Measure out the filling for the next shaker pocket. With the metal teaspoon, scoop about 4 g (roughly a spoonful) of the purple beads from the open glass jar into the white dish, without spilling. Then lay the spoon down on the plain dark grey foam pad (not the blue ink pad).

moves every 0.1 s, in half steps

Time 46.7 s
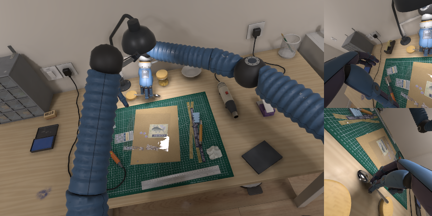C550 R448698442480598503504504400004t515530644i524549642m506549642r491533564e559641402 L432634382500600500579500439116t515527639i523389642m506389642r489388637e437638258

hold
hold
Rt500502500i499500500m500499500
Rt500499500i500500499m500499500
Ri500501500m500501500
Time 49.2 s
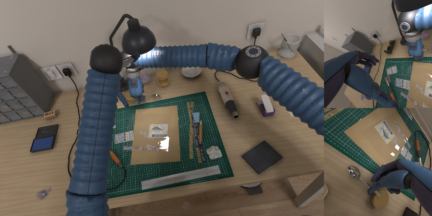C550 R440693440495587549493548413017t515525645i524558642m506557642r492532570e558629401 L432634382500600500579500439116t515527639i523389642m506389642r489388637e437638258

R484498488525508494500
R490496493517504497500e475494483
R497496496
hold
R502496496500500500500
hold
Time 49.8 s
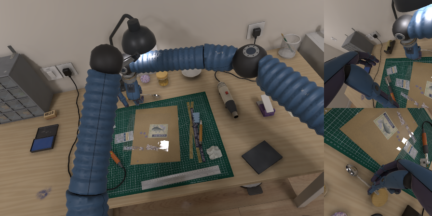C550 R439693439498582557492557418017t515525645i524558642m506557642r492532570e556626399 L432634382500600500579500439116t515527639i523389642m506389642r489388637e437638259

R499496497
R498502499
R500506500
R501510503502498501500
R499510506
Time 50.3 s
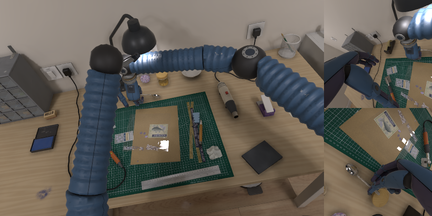C550 R438695440498582558492557418017t515525645i524558642m506557642r492532570e555627399 L432634382500600500579500439116t515527639i523389642m506389642r489388637e437638259

R499508506
R500506504
hold
hold
hold
